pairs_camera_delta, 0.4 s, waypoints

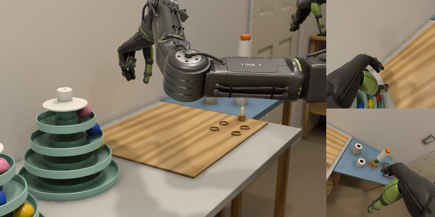R 493 -270 1671, 0 95 30, -64 -23 73, 96, tips 15 -12 123, 21 106 124, 4 106 125, -13 107 122, -28 104 102. L -69 -88 1360, 0 95 30, 76 20 -62, 42, tips 15 -19 125, 24 -75 126, 6 -75 126, -10 -40 66, -22 -39 60. Base. Camera 543, 1 -95 -30

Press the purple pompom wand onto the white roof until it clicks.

R: position x=+1 y=+0 z=+0 | L: position x=+117 y=-10 z=+100 rotation rx=+0.0 ry=-0.4 rz=-0.2 grip=+1 thumb thumb_x=+0 thumb_y=+0 thumb_z=+0 index index_x=+0 index_y=+0 index_z=+0 middle middle_x=+0 middle_y=+0 middle_z=+0 ring ring_x=+0 ring_y=+0 ring_z=-1 little little_x=+0 little_y=+0 little_z=-1 | base forward=+0 left=+0 turn_left=+0.0
